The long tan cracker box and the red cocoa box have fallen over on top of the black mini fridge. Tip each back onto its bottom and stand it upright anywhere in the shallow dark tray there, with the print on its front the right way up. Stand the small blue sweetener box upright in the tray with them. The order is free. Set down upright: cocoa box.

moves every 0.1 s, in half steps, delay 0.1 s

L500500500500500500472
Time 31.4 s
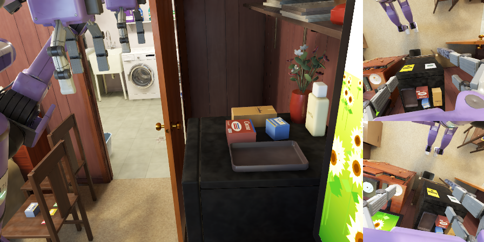C525 R449531378500600500496500600128e416505309 L458530456500600500496500600128e406509508

R500500500500490500500 L512506501
R500500500500476500500e518514500 L530516503500502498500
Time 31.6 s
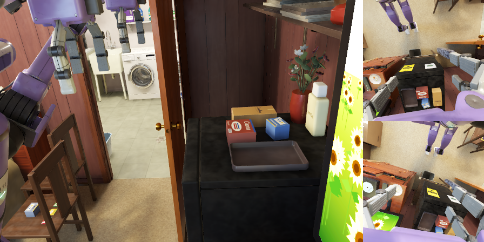C525 R449531378500600500495500600128e416505309 L459530456500600500496500600128e406509508

R502500500500460500500 L552528506499502496500
R504502501500442500500 L572536509499502494500
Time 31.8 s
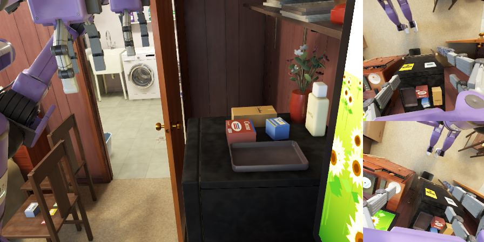C525 R449531378500600500483500599128e418506309 L463532457501600500497500600114e407509508

R502500500500434500500 L584542512500502492500
R500500500500432500500 L587544513500502490500e530512489
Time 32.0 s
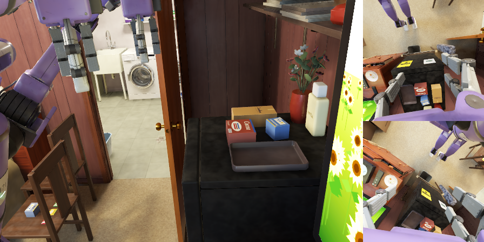C525 R449531378500600500460500592128e420508309 L471537458503600500498501600100e410511507

R498500500500432500500e508506500 L587544513500502490500e530512487
R498500500500432500500e502500500 L588544511500502490500e535514484
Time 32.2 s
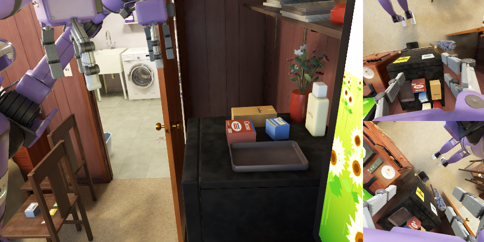C525 R449531378500600500437500578128e422510309 L481542459506600500499501600100e414513506

R500500500500432500500e500500500 L590546512500502490500e537518482
R502500500500432500500e500500502 L590546512500502490500e540518481
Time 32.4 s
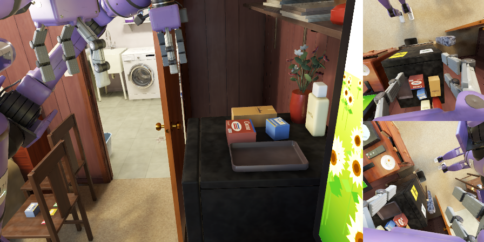C525 R449531378500600500419500559128e422510309 L491547460509600500500500600100e417514504

R502500500500432500500e500498502 L590546512500502490500e538520478
R500500500500432500500e500498500 L590546512500504490500e541522477
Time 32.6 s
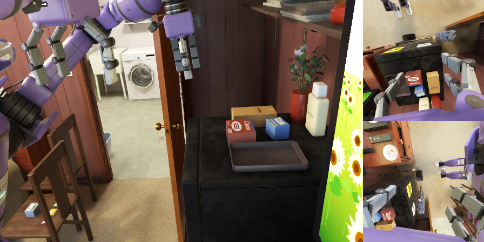C525 R449531378500600500406500535128e422510309 L501552462512599500501500600100e422516501

R498500500500432500500e500500500 L590546512500504490500e542524473
R500500500500432500500e500500500 L590544512500502490500e543526469
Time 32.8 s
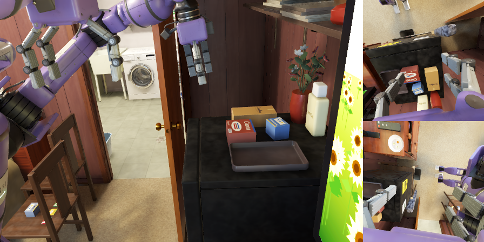C525 R449531378500600500400500510128e422510309 L511557463515599499503500600100e427519499

R500500498500432500500e500500500 L590546512500502490500e545530466
R500500500500432500500e498498500 L592544512498502489500e546532462
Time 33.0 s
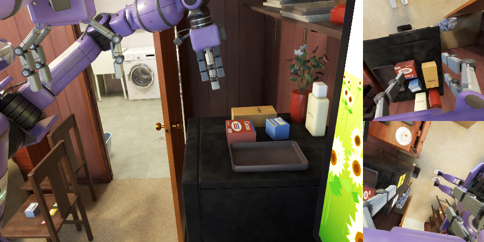C525 R449531378500600500401500483128e422510309 L520562464518598499503500600100e432522495

R500500500500432500500e500500500 L586544511500502490500
R500500500500432500500e500500500 L576540510500502490500
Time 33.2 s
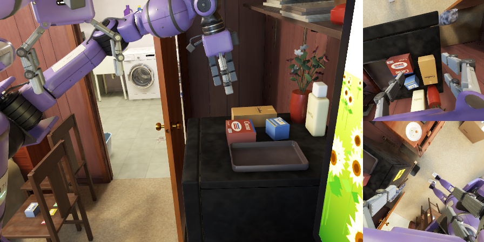C525 R449531378500600500409500458128e422510309 L530567466521598498504501600100e437526490

R500500500500442500500 L562532507500502492500
R500500500500456500500e500500500 L548522506
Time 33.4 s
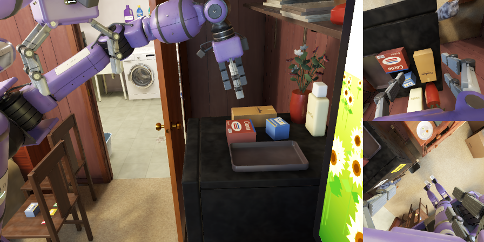C525 R449531378500600500423500436128e422510309 L538571467524597498505500600100e442530485

R500500500500474500500 L530512503501500496500
R498500500500490498500 L512504501
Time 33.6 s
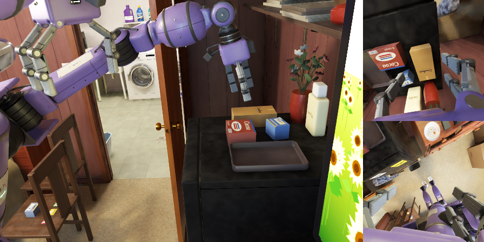C525 R449531378500600500433500425128e423510309 L543574468524597498506501600100e446533481

hold
R500498500500500500500
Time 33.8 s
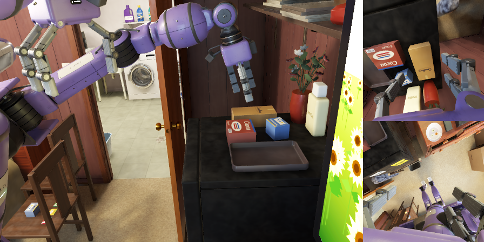C525 R449531378500600500435500424128e422510309 L544574468525597498506500600100e447534479

hold
hold
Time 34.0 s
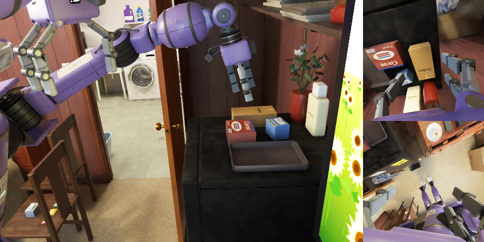C525 R449531378500600500435500424128e422510309 L543574468526597498506500600100e447534480

R500502500
L502504500
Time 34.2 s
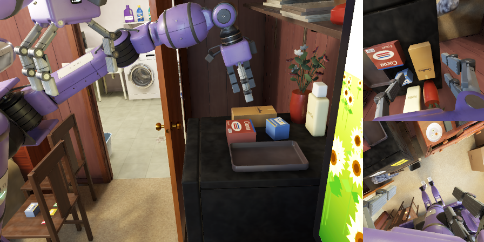C525 R449531378500600500435500424128e423510309 L544574468526597499506500600100e446534480

L506518499
L513534499
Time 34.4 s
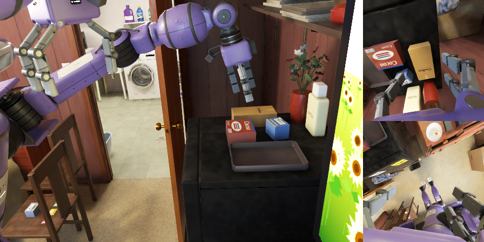C525 R449531378500600500435500424128e423510309 L544574468526597499506500600100e447534480

L516544500
L516546500500502500500
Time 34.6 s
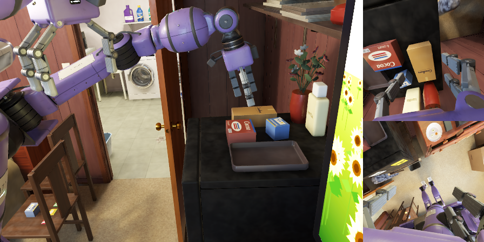C525 R449531378500600500435500424128e423510309 L545579467525597499506500600100e448536479

L514540501
L508530500
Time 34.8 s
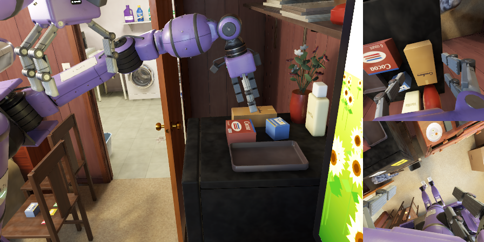C525 R449531378500600500435500424128e423510309 L547584467525597498507500600100e449539479

L506522499
L504520499
